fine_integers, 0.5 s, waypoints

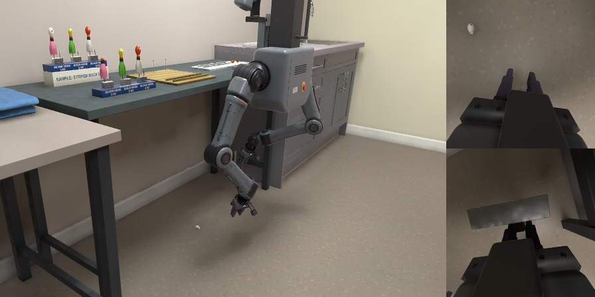R 341 -269 221, 41 -7 -91, -17 -99 0, 22. L 140 110 119, 43 -23 -87, -44 -90 2, 32. Base. Camera -704 1530 1099, 52 -78 -35, -83 -56 3
34140,-26895,22118,30209,-2537,6622,2193,13964,11007,11937,28454,-6544,7319,3237,0,0,0

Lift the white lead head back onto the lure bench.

34231,-26844,22363,30174,-2536,6760,0,31629,20765,7177,30851,-3708,2778,3237,2,28,0
